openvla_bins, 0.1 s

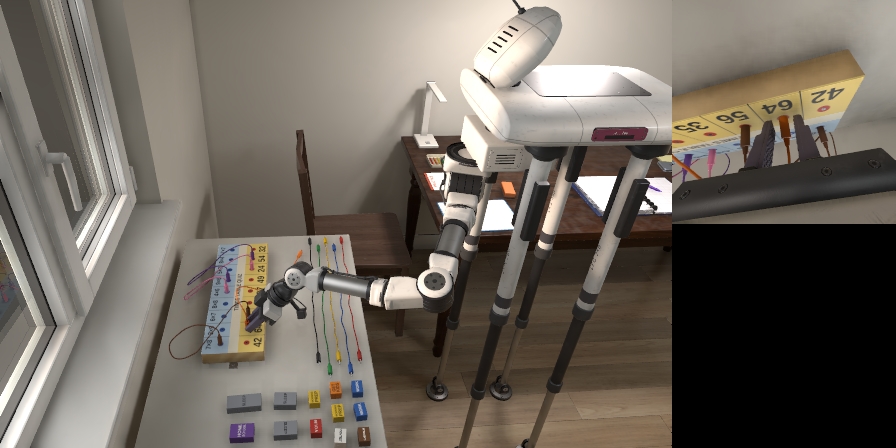R -243 285 1501, -65 65 39, 6 56 -83, 26. Base. Camera 1907, 2 -83 -56

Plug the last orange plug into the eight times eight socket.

136 118 123 128 128 128 59 128 128 128
